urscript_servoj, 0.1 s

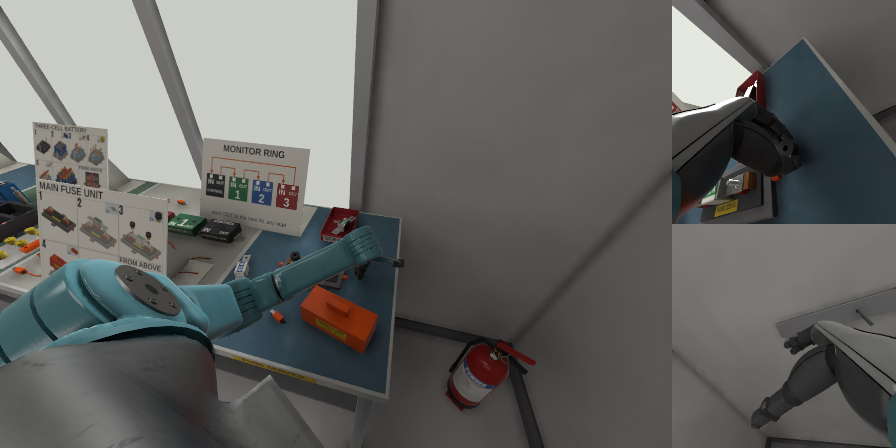R joints 59 61 -39 137 21 -97 140, 522 -306 358, 84 31 -44, 34 -94 -1, 96, tips 15 -12 123, 21 106 124, 4 106 125. L joints 26 31 -23 103 2 -93 65, 507 338 21, 0 0 -100, -72 -70 0, 22, tips 15 -27 125, 21 -65 126, 4 -64 126. Torso joints 344. Base. Head 44 38. Camera 118 60 562, 57 55 -61, 69 -72 0
servoj([1.0304, 1.0675, -0.6768, 2.3996, 0.3672, -1.7001, 2.4516]) # right
rq_move(0) # right
set_thumb([0.015, -0.012, 0.123]) # right
set_index([0.021, 0.106, 0.124]) # right
set_middle([0.004, 0.106, 0.125]) # right
servoj([0.4515, 0.5401, -0.4013, 1.7900, 0.0424, -1.6297, 1.1312]) # left
rq_move(197) # left
set_thumb([0.015, -0.027, 0.125]) # left
set_index([0.021, -0.065, 0.126]) # left
set_middle([0.004, -0.064, 0.126]) # left
set_torso([0.344])
set_base([0.000, 0.000, 0.0000])
set_head([0.7669, 0.6621])

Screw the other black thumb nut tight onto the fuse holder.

rq_move(240) # left
set_thumb([0.016, -0.042, 0.120]) # left
set_index([0.021, -0.058, 0.123]) # left
set_middle([0.004, -0.062, 0.124]) # left
